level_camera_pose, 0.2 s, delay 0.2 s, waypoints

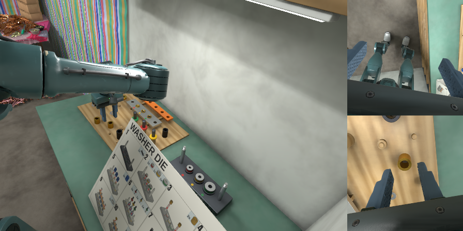R -197 568 677, 0 100 0, -75 1 -66, 38. L -594 199 629, 0 100 0, 96 0 27, 110. Base. Camera 637, 8 62 78, 99 -12 0
R451642419500600500425501434038 L351550407500600500596500527110 B500500500

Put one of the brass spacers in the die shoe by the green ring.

R451646419500600500424500435038 B500500501
